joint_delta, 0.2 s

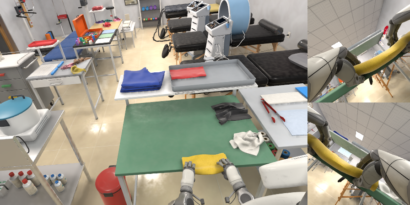R joints 24 29 -73 86 -77 -61 120, 594 -33 9, 84 16 -52, 51 10 86, 22, tips 15 29 135, 25 67 136, 6 67 136, -11 67 132. L joints 15 40 -55 88 -95 -41 137, 602 134 9, 82 -25 -52, -50 15 -86, 22, tips 15 -29 134, 25 -67 136, 7 -67 136, -11 -67 132. Torso joints 702. Base. Camera -134 304 1028, 82 1 -57, -6 -99 -10

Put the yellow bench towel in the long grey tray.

R498501500503499499499488t501506500i500493500m500494500r500494500 L498501501503501500498490t501495500i500507499m500506499r500505500
